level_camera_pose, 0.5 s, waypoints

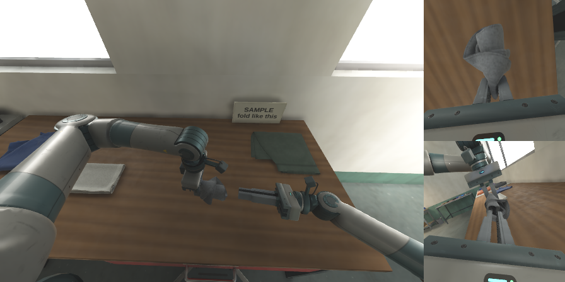R 103 515 242, -98 7 19, 20 49 85, 12. L -52 552 273, 0 100 0, -19 0 -98, 15. Base. Head 2 46. Camera 1446, 0 72 69, 100 0 0
R526629311402507519520549585012 L487638318500600500481500402015 B500500500 E500500

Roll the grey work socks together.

R526629310402507519520549585012 L487638318501600500481500402011 B414523502 E501500
